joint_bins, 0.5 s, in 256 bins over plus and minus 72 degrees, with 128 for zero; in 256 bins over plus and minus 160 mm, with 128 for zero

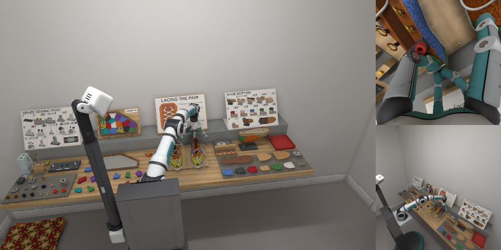R joints 24 60 47 3 73 -23, 730 -282 120, 2 4 -100, 100 -3 2, 11, tips 0 -13 132, 100 -32 139, 9 11 133, -9 11 133, -104 -34 137. Torso joints 693. Base. Camera -838 -131 1203, 85 -6 -53, -10 -99 -5

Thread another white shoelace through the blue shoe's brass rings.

128 128 126 127 131 131 21 128 128 128 133 126 124 128 128 128 128 128 128 125 127 125 128 128 128 128
